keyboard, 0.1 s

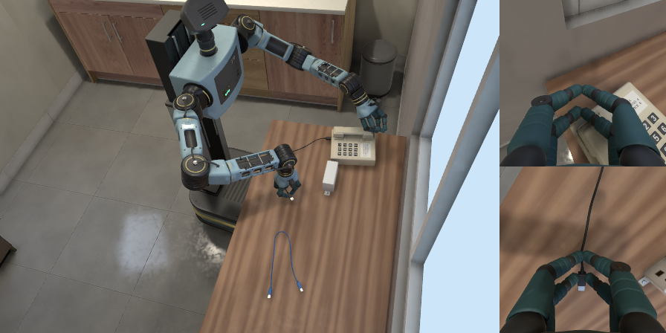R -34 1366 892, -2 100 5, 88 0 47, 0, tips 19 -5 131, 19 6 132, -19 10 130, -19 -13 130. L 349 1335 1127, 50 71 -50, -70 -1 -72, 0, tips 19 5 130, 19 -8 131, -19 -8 131, -19 4 127. Base. Camera 1422, -10 80 59, 99 13 0

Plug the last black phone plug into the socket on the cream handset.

R> d4 r2 w11 q2
